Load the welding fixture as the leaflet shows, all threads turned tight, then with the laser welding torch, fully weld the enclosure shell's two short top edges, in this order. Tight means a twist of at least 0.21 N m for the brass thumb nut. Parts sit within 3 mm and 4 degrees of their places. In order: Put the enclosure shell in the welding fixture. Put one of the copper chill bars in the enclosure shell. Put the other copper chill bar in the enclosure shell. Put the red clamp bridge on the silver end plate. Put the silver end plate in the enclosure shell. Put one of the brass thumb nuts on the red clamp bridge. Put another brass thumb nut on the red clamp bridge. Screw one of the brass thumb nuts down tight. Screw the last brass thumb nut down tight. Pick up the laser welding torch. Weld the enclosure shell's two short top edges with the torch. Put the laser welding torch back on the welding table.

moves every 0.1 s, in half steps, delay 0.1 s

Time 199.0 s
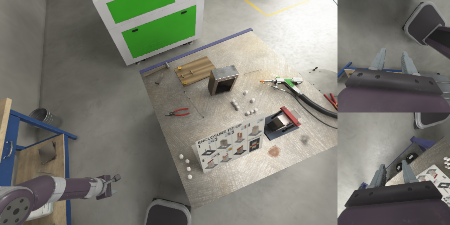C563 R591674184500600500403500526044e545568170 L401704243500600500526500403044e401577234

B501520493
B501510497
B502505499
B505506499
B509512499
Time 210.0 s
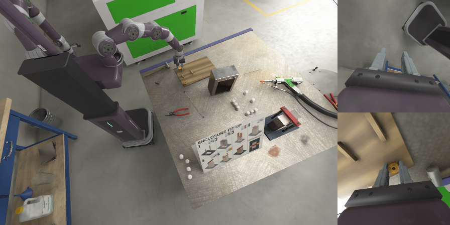C563 R497750483500600500400500496029e461638458 L285704475500600500552500415044e287577466

hold
R498486498
R498476498
R498480500
hold
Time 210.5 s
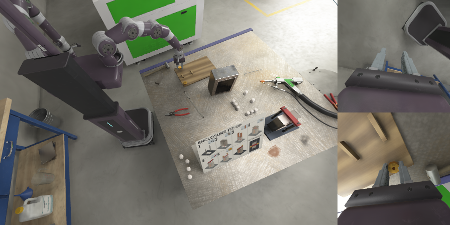C563 R497748483501600500400501496029e461636458 L285704475500600500552500415044e287577466

hold
hold
R498496498 L498500496
hold
hold
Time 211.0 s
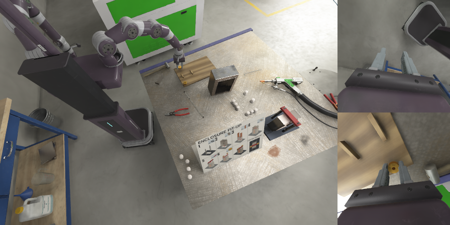C563 R496747483500600500400500496029e461635458 L285704474500600500552500415044e287577466

hold
R496486500500498500500 L494498496
R488460499500492500500 L484498495500496500500
R474434503500480500500 L468498492500490500500
R452422505500466500500 L445500489500484500500
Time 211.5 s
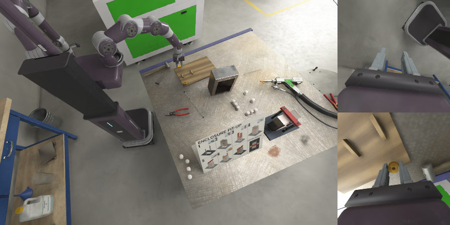C563 R494741483501600500401501490029e461626460 L282704474500600499555500416044e284577465

R433424508500456502500 L427500486500480500500
R427434508500452502500 L421500484500480500500
R431444508500452502500 L421498484500480500500
R442454507500456502500 L431498486500480500500
R454464506500466502500 L447500487500484502500
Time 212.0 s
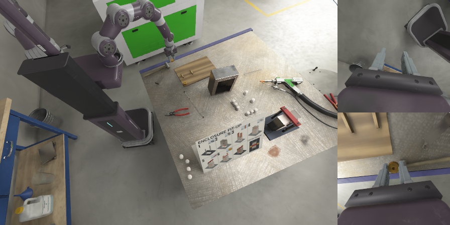C563 R478725486501600501412501452029e453606464 L263704470501600500569500428044e267577462

R464474502500474502500 L456500490498488502500
R468476502500478502500 L462498492498490502500e477502485
R470476504500478502500 L462496496498490500500
R468478504500478500500e478478505 L462498494498490500500e489506475
R456464506500468500500 L444496493498486500500
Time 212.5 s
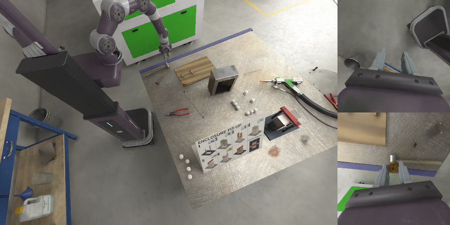C563 R469718487500600500425501434029e449598466 L253704469499600500576501435044e259577460

R430450506500450500500e457444514 L419500486498478498500e452508457
R419434512500442500500e442436507 L395496484496472498500e463516442
R417442510500442502500e438446501 L371494469492466498500e462522430
R435448509500452502500 L344482454490458501500
R456462506498468502500 L342482449490458505500
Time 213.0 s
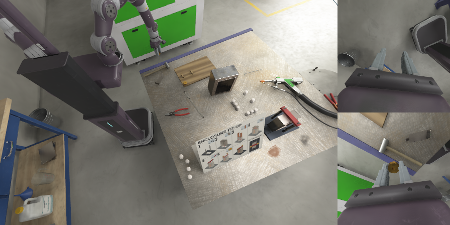C563 R451706490501600501462501408029e435584467 L230705466501600502588499453044e249582449

R476478503500482502500 L376492467496466504500
R492492502500492502500 L393498480498470502500
L401498483500472502500
R502500498 L411498483500474502500
L431498486500480502500
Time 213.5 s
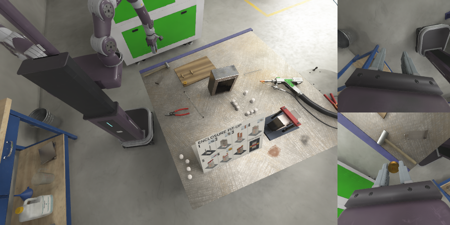C563 R448703491500600500470500405029e433582467 L201704460501600500598499479044e238591440

L452498491500486502500
L476498497
L492498498502498502500
hold
hold
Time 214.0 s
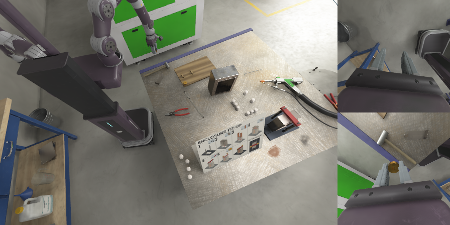C563 R448703490500600500469500405029e433582467 L195704459500600500599500485044e236594438

R500498498
hold
hold
R504500500 L502498502
hold
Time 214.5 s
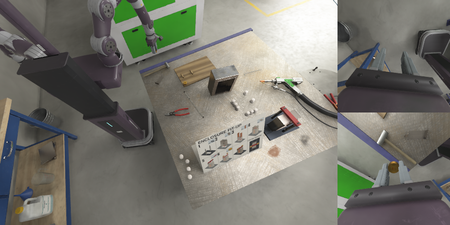C563 R448703490500600500469500405029e433582467 L195704459500600500599500485044e236594438

R502498498
L502498498
hold
hold
B499501495
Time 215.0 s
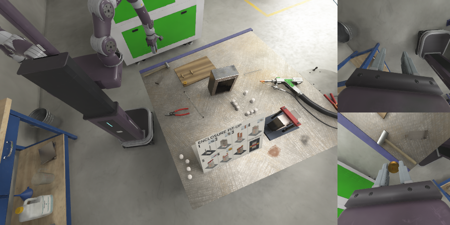C563 R448703490500600500469500405029e433582467 L195704459500600500599500485044e236594438

B497502487
B496504477
B494506468
B492508458
B490509450
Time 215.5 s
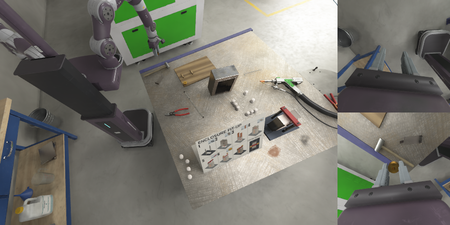C563 R454703479500600500461500408029e437582457 L199704471500600500597500476044e238594446

B489511442
B487512435
B486513428
B486514424
B485515420
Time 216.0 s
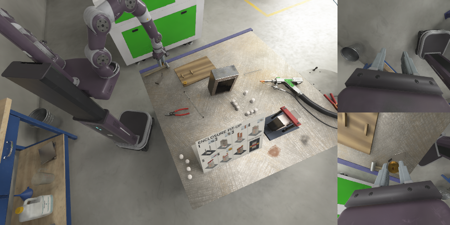C563 R464703449500600500442500418029e442582435 L213704495500600500590500456044e245594461

B485516417
B484516415
B484516415
B484516415
B485516417
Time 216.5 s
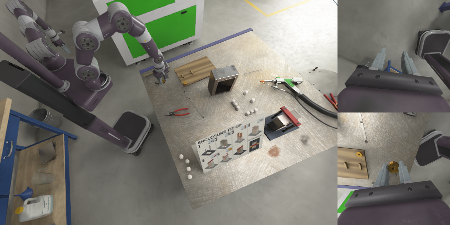C563 R466703401500600500419500442029e440582391 L244704527500600500571500429044e265594485

B485515420
B486514424
B487513430
B488512436
B489511443
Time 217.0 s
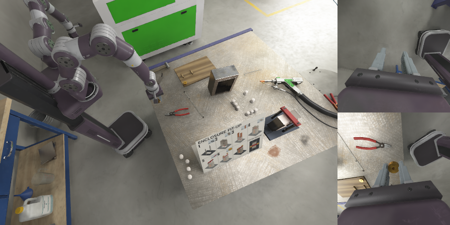C563 R457703364500600500406500465029e429582361 L276704543500600500549500413044e285594498

B490509451
B492508460
R500500498 B494506468
B496504478
B498502488
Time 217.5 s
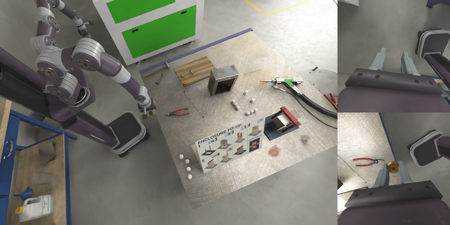C563 R448703346500600500402500478029e420582347 L293704549500600500537500407044e296594502

B500500494
B501499492
B503498485
B506497476
B508495467
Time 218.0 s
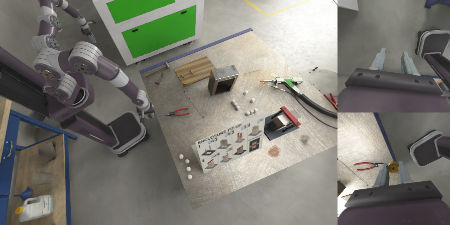C563 R447703340500600500401500483029e420582342 L302704550500600500532500405044e303594503

B510494459
B511493451
B512492444
B514491437
B516490431
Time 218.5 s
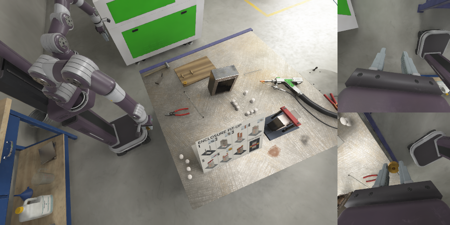C563 R445703320500600500400500499029e419582329 L336704550500600500517500401044e325594504

B516489426
B517488422
B518488418
B519487416
B519487414
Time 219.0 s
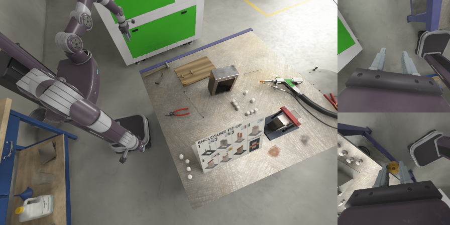C563 R433703283500600500404500529029e409582298 L398704536500600500486500401044e378594494

B519487414
B519487413
B518487415
B518488417
B518488420
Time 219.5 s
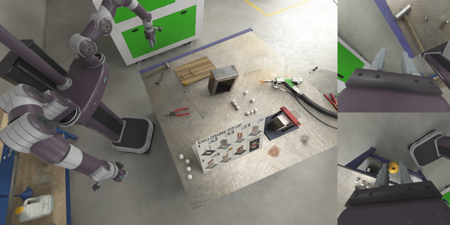C563 R409703252500600500418500557029e391582274 L454704503500600500457500410044e421594470

B517489424
B516489428
B514490433
B513491440
B512492447
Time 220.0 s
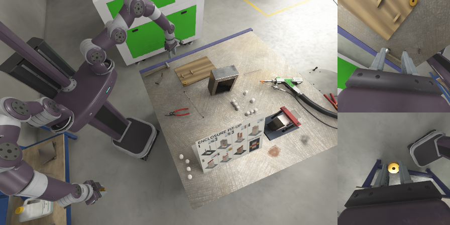C563 R384703233500600500435500576029e372582258 L490704465500600500435500424044e450594441

B511494454
B508495462
B506496470
B505497479
B503498488
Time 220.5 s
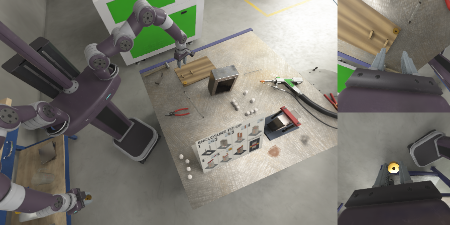C563 R369703226500600500445500584029e360582253 L504704443500600500426500433044e462594424

hold
hold
hold
hold
hold
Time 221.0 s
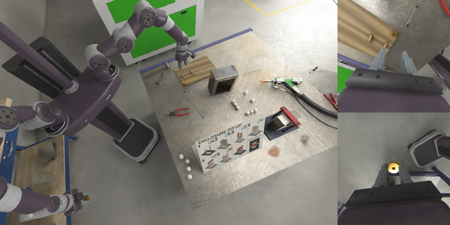C563 R368703226500600500446500584029e360582252 L505704441500600500426500433044e462594423

hold
L498508500
L500522498
L502544496
L504564494
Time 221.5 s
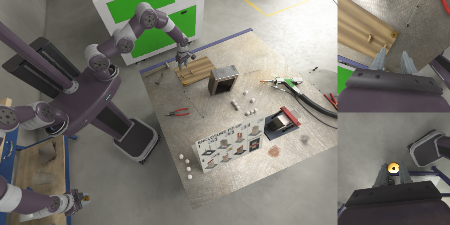C563 R368703226500600500446500584029e360582252 L505709441500600500426500433044e464598423

L504588492
L506598492500498500500
L506594492
L504580492
L502556494
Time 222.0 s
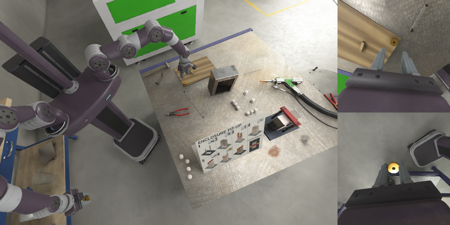C563 R369703226500600500446500584029e360582252 L507732439499600499426499432044e467619423

L500532496
L500514498
hold
hold
hold
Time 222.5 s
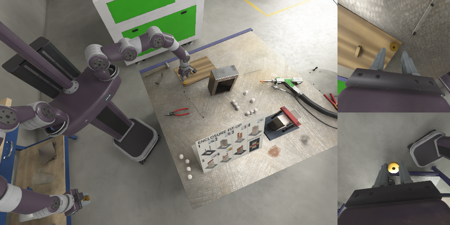C563 R368703226500600500446500584029e360582252 L507737438500600500426500432044e468624422

hold
L498502502
L498508500
L498520500
L498530500
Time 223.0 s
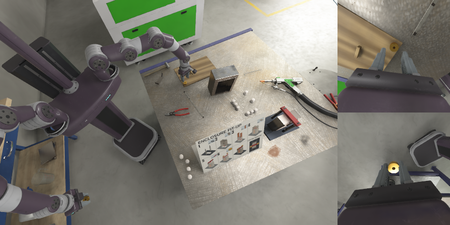C563 R368703226500600500446500584029e360582252 L507739438500600500426500432044e467626422

L498536500
L498540500
L498538500502500498500
L498532500
L500520500
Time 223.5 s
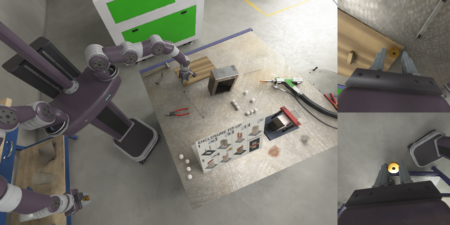C563 R368703226500600500446500584029e360582252 L507749438500600500426500432044e466637422

L498512500
L498504500
hold
hold
L500498500500500500460
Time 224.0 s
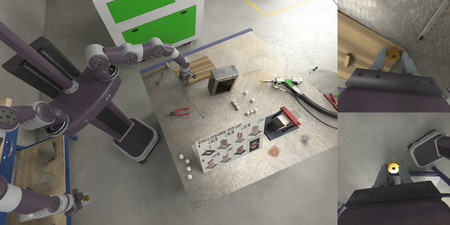C563 R368703226500600500446500584029e360582252 L507751438500600500426500432044e466639421

L498498500500500500460
L498498500500500500467
hold
hold
hold
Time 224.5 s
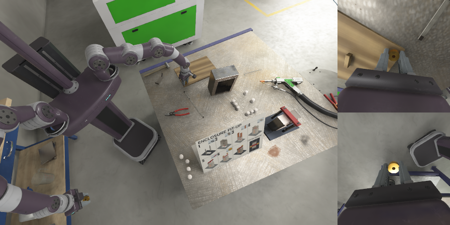C563 R368703226500600500446500584029e360582252 L507751438500600500426500432029e466640421

L498486502
L498474500
L495458490500502500500
L487446477500506500500
L478444455500512500500
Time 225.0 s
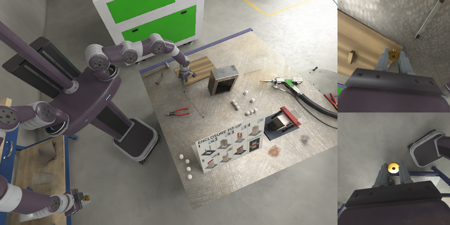C563 R368703226500600500446500584029e360582252 L506743436501600501425501434029e468629421

L470450432498518502500
L461462414498524502500
L457470402498528502500
L453476397500530502500
L454476395500530502500
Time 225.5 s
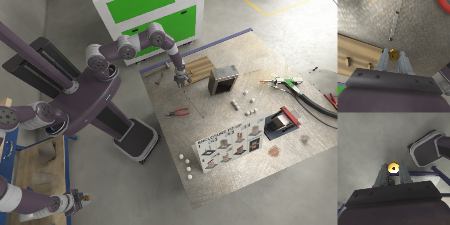C563 R368703226500600500446500584029e360582252 L497734415501600501413501451029e472611409

L452478395498528502500
L452478395498530502500
L453478397498530500500
L454476395498530500500
L453476397500528502500
